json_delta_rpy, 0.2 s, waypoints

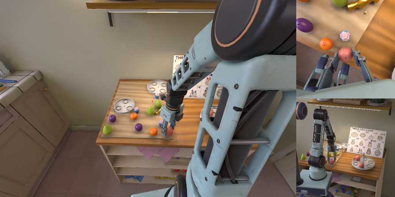R 360 -43 53, 0 0 -100, 53 -85 0, 49. Base. Camera 3 122 621, 73 -11 -67, -15 -99 0

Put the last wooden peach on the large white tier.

{"arm": {"position": {"x": -0.2, "y": -1.0, "z": 17.1}, "grip": 0.30}}
